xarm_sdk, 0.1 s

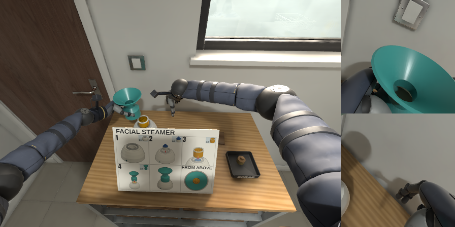R 700 -141 188, 0 1 -100, 100 -2 0, 80, tips 15 -1 124, 24 94 125, 7 94 125, -10 40 66, -21 39 59. L 715 55 203, -4 -87 -48, -100 4 0, 72, tips 15 -6 124, 21 -93 125, 4 -95 125, -13 -95 122, -28 -90 109. Base. Head -12 45. Camera 130 -17 729, 69 -15 -71, -21 -98 0
right.set_servo_cartesian([699.8, -141.3, 187.8, 179.8, -0.4, 88.9])
right.set_gripper_position(707)
right.move_thumb(15.2, -0.8, 124.3)
right.move_index(24.1, 94.2, 125.5)
right.move_middle(6.7, 93.8, 125.3)
right.move_ring(-9.7, 40.2, 66.1)
right.move_little(-21.3, 38.6, 59.2)
left.set_servo_cartesian([714.8, 55.3, 202.8, 179.8, -61.0, -92.1])
left.set_gripper_position(640)
left.move_thumb(14.7, -6.4, 124.2)
left.move_index(21.0, -92.8, 125.4)
left.move_middle(4.1, -94.5, 125.3)
left.move_ring(-12.8, -95.1, 121.6)
left.move_little(-27.9, -89.9, 108.7)
base.move(0.0, 0.0, 0.0)
head.move(-12.1, 45.0)

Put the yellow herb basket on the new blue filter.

right.set_servo_cartesian([700.0, -160.8, 187.6, 179.8, -0.4, 86.4])
right.move_thumb(15.3, -0.7, 124.3)
right.move_index(24.1, 94.4, 125.5)
right.move_middle(6.7, 94.0, 125.3)
right.move_ring(-9.8, 40.0, 65.6)
right.move_little(-20.4, 38.7, 58.7)
left.set_servo_cartesian([706.7, 23.4, 189.6, 179.8, -61.0, -90.1])
left.set_gripper_position(511)
left.move_thumb(17.6, -54.4, 112.2)
left.move_index(19.7, -63.8, 123.4)
left.move_middle(4.3, -77.9, 124.2)
left.move_ring(-12.3, -86.0, 122.2)
base.move(0.1, 0.0, 0.0)
head.move(-12.0, 44.9)
